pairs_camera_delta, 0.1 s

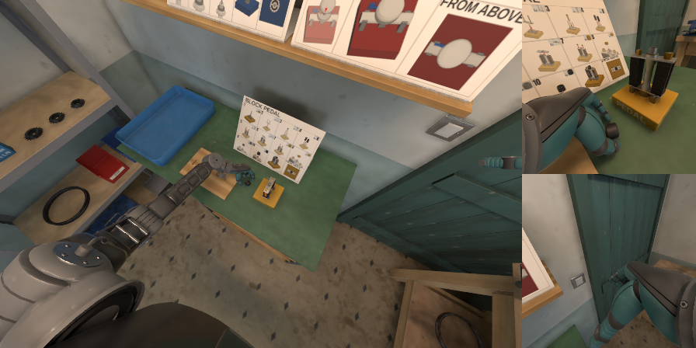R 415 -17 269, 0 -15 99, 100 1 0, 96, tips 15 -12 123, 21 106 124, 4 106 125, -13 107 122. L -67 42 902, 28 74 62, -82 51 -24, 24, tips 15 -19 124, 15 -74 125, 6 -44 74, -10 -40 66. Base. Head 31 64. Camera 846, 0 -44 -90

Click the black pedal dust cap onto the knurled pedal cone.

R: position x=+0 y=+0 z=+0 | L: position x=+0 y=+1 z=-3 rotation rx=+10.4 ry=-6.6 rz=+3.3 grip=+1 thumb thumb_x=+0 thumb_y=+0 thumb_z=+0 index index_x=+0 index_y=+0 index_z=+0 middle middle_x=+0 middle_y=+0 middle_z=+0 ring ring_x=+0 ring_y=+0 ring_z=+0 | base forward=+0 left=+0 turn_left=+0.0
